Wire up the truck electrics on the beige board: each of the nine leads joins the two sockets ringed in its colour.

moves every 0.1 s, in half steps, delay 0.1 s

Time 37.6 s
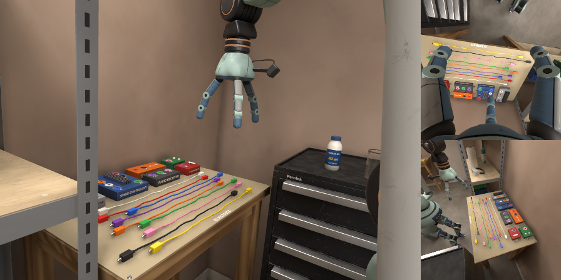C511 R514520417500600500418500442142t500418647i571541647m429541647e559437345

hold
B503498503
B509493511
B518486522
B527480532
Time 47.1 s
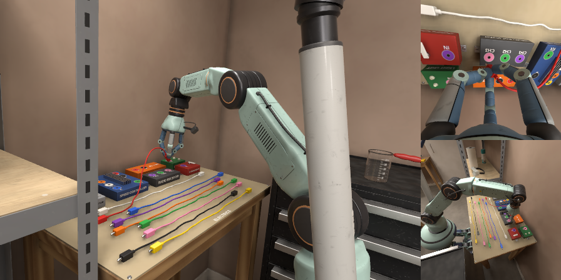C511 R465568508483598489417480449005t500495643i512503645m488504645e522503440

R431506496476524548500
R429510491479522545500i481495489
R432518486484518536500m520495489
R438524481490514525500i480495489
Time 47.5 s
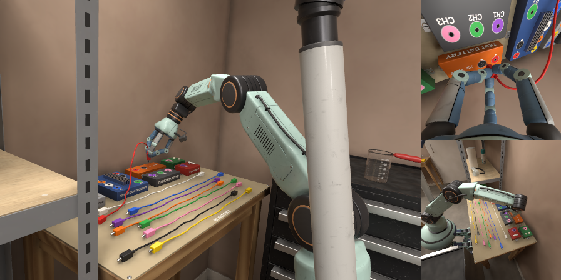C511 R448569506449583480423445468005t500495643i512503645m488504645e523505444

R448522481494508513500
R463514485t500504498
R478510492
R490504497
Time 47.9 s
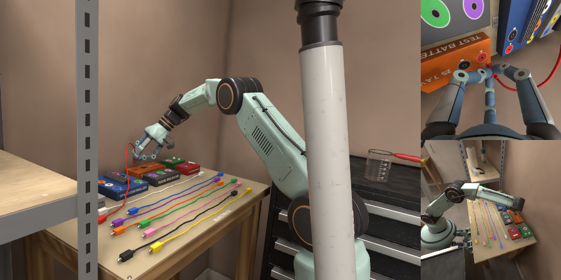C511 R438572502441578479426438474005t500495643i512503645m488504645e521507443

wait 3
Rm521495488
Ri479496488
hold
hold
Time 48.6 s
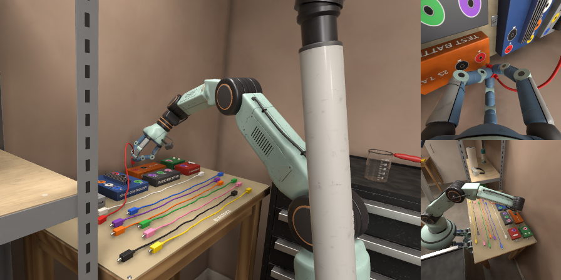C511 R437573502441578479426438474005t500495643i512503645m488504645e520507443

R506504499500500497500m521496488
R513508497502500494500
R513506497504500493500
R510504498502500494500
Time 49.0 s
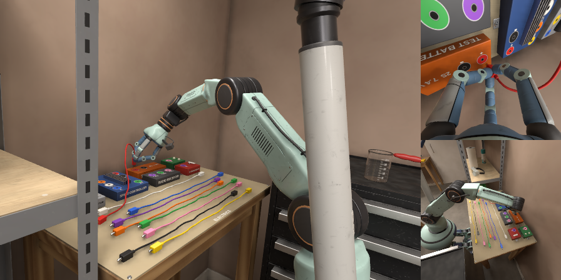C511 R438574502443579480425439474005t500495643i512504645m488504645e520507442

R506508499501500496500t500503499
R502510501
R500512500
R500510500
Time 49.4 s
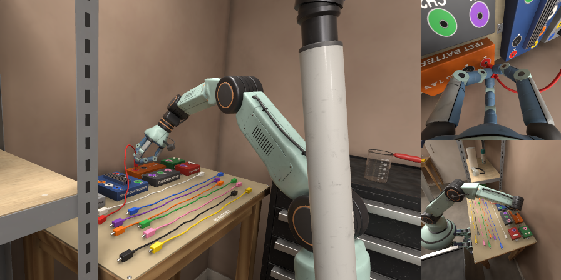C511 R440575502445582481423442473005t500495643i512504645m488504645e520506442

R498508499
R497510500i479496488
R497510500
R497510500t500502499
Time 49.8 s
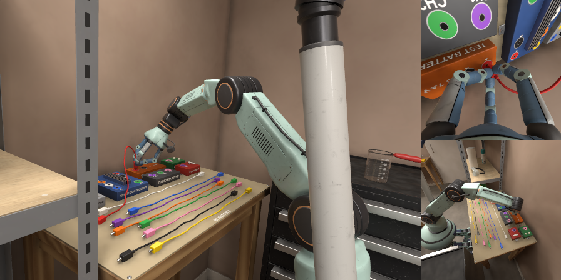C511 R440577502445581481423442473004t500495643i512504645m488505645e520507442

R498510499
hold
hold
hold
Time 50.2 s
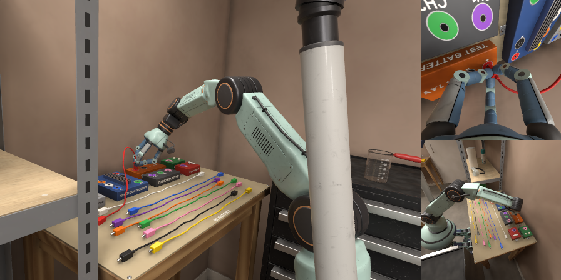C511 R440577502445581481423442473004t500496642i512505645m488505645e520507442

Rt500501499
R497506500t500501500i489497495m511497495
R500502500t500500501i499500500m501500500
R500500500499500502500t500498500i502501500m498501500
Rt500496500i503502500m497502500
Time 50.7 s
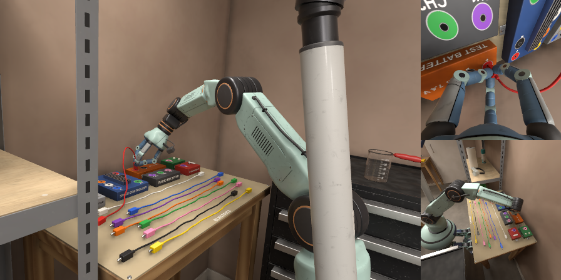C511 R440577502445581481423442473006t500495643i512505645m487506646e520507442

R497496497505500491500t500495500
R493486496513500477500i502502500m498502500
R488480495520502462500t500495501i501501500m499501500
R487480494526504449500t500494502i500501500
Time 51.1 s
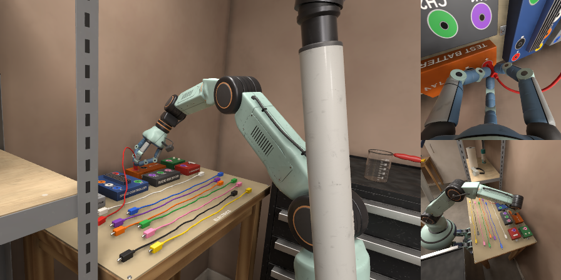C511 R439576501451586484419449471013t500491643i515507645m484507646e518506441

R485484493527504448500t500496504i497500501m503499501
R484488495525502453500
R490494497519502467500t500502502m504499501
R496498499510502485500t500504500i496498500m505498500
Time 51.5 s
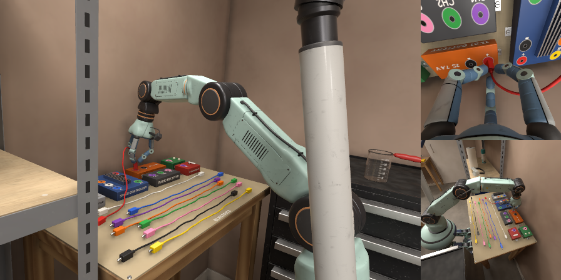C511 R437573501485599503407487466015t500485647i514507646m485507647e508513437

Ri496498500m505498500
Rt500504498i496498498m505498497
Rt500510495i488494493m512493492
Rt500503499i496498498m505497498
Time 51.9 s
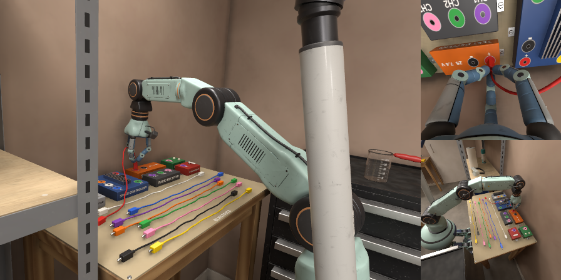C511 R437573501492599507406494467006t500489646i510506646m491505647e505515437

Rt500504498i495497498m505497498
R503500500
R504504501t500504498
R504506501
